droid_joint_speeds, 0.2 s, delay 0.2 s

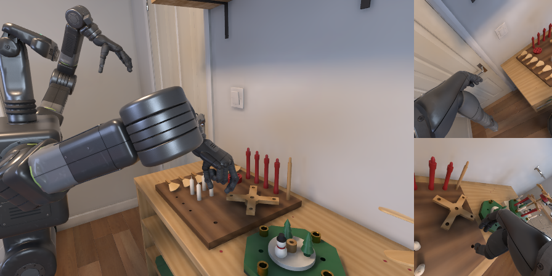R joints 127 49 -114 120 77 -98 118, 451 -266 123, -1 1 -100, 60 -80 -1, 35, tips 14 22 124, 24 72 126, 6 72 125, -10 40 66, -21 39 60. L joints 151 57 -79 95 104 -116 42, 330 304 452, 0 0 -100, -100 0 0, 96, tips 15 12 123, 21 -106 124, 4 -106 125, -13 -107 122, -28 -104 102. Torso joints 248. Base. Camera 113 -785 437, 49 83 -27, 86 -52 -4

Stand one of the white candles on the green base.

[-0.17, -0.61, 0.18, -0.17, 0.11, -0.10, 0.38, 0.63, 0.000, 0.000, 0.000, 0.000, 0.000, 0.000, 0.000, 0.000, 0.000, 0.000, 0.000, 0.000, 0.000, 0.000, 0.000, 0.00, 0.00, 0.00, 0.00, 0.00, 0.00, 0.00, 0.00, 0.000, 0.000, 0.000, 0.000, 0.000, 0.000, 0.000, 0.000, 0.000, 0.000, 0.000, 0.000, 0.000, 0.000, 0.000, 0.000, 0.000, 0.000, 0.00]
